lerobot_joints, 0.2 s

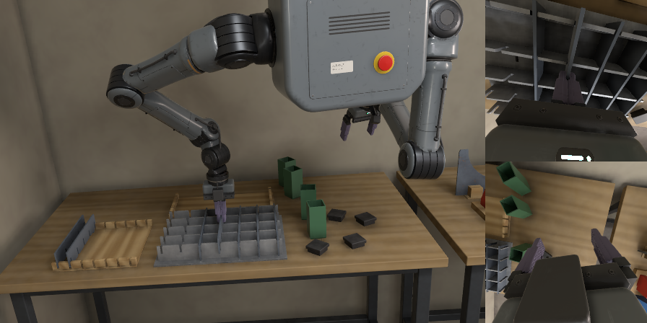R joints -14 -8 4 132 -24 -93 8, 407 -210 252, 43 4 -90, 15 -99 2, 94. L joints 63 56 -115 110 -49 -29 -55, 299 292 66, 0 1 -100, -19 -98 -1, 5. Torso joints 649. Base. Camera -1050 414 742, 93 -14 -34, -18 -98 -8
{"right_j1.pos": -13.9, "right_j2.pos": -7.6, "right_j3.pos": 3.6, "right_j4.pos": 132.5, "right_j5.pos": -23.8, "right_j6.pos": -93.0, "right_j7.pos": 8.0, "right_grip.pos": 100, "left_j1.pos": 63.4, "left_j2.pos": 55.9, "left_j3.pos": -114.8, "left_j4.pos": 109.6, "left_j5.pos": -48.6, "left_j6.pos": -28.7, "left_j7.pos": -54.8, "left_grip.pos": 5, "t1.pos": 649.2, "forward.pos": 0.0, "left.pos": 0.0, "turn_left.pos": 0.0}

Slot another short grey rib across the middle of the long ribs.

{"right_j1.pos": -13.8, "right_j2.pos": -7.6, "right_j3.pos": 3.5, "right_j4.pos": 132.4, "right_j5.pos": -23.8, "right_j6.pos": -93.0, "right_j7.pos": 8.1, "right_grip.pos": 100, "left_j1.pos": 62.4, "left_j2.pos": 55.0, "left_j3.pos": -114.9, "left_j4.pos": 107.9, "left_j5.pos": -47.5, "left_j6.pos": -28.5, "left_j7.pos": -55.6, "left_grip.pos": 0, "t1.pos": 649.3, "forward.pos": 0.0, "left.pos": -0.1, "turn_left.pos": 0.0}
